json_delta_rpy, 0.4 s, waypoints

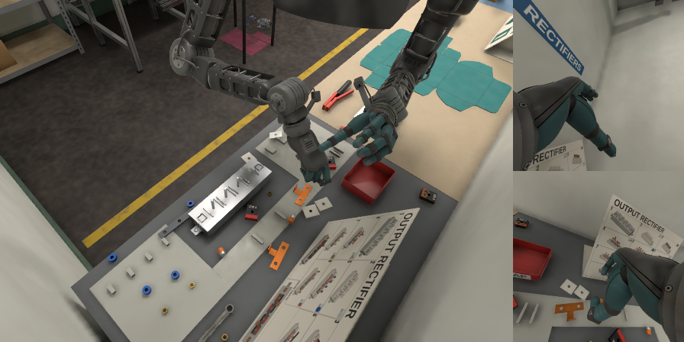R 350 59 145, -6 6 -100, 68 74 1, 32, tips 16 14 108, 16 79 109, 6 43 74, -10 40 66. L 460 93 395, 77 -62 -15, -50 -44 -75, 96, tips 15 12 123, 21 -106 124, 4 -106 125, -13 -107 122. Base. Camera 843 51 805, -56 -16 -81, -31 95 3

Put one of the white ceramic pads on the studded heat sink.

{"right": {"position": {"x": -10.6, "y": 29.9, "z": -49.9}, "rotation": {"roll": 0.4, "pitch": 0.6, "yaw": -2.8}, "grip": 0.26, "thumb": {"thumb_x": 0.0, "thumb_y": 3.5, "thumb_z": -1.1}, "index": {"index_x": 0.0, "index_y": -3.6, "index_z": -1.2}, "middle": {"middle_x": 0.0, "middle_y": 0.0, "middle_z": 1.0}, "ring": {"ring_x": 0.0, "ring_y": 1.0, "ring_z": 0.0}}, "left": {"position": {"x": -0.1, "y": 0.0, "z": 0.0}, "middle": {"middle_x": 0.0, "middle_y": 0.1, "middle_z": 0.0}}, "base": {"forward": -0.1, "left": 0.0, "turn_left": 0.0}}
